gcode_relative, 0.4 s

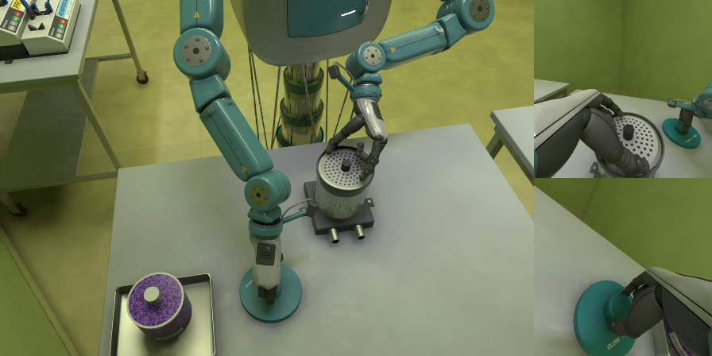R 616 -302 33, 0 0 -100, 91 -42 0, 25, tips 14 19 124, 17 73 125, 6 44 68. L 462 -77 170, 31 -63 -71, -92 -38 -7, 60, tips 16 8 123, 15 -90 125, 7 -44 74. Base. Camera 915 -379 810, -58 16 -80, 29 96 -3

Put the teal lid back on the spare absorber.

T1 G91 G1 X-0.7 Y1.4 Z35.0 A-0.1 B0.0 C8.1 S9.4
T1 M100 (middle) 0.0 0.1 -3.3
T2 G91 G1 X-1.3 Y13.6 Z30.4 A0.0 B0.0 C0.0 S51.2
T2 M100 (thumb) -1.0 -11.3 1.2
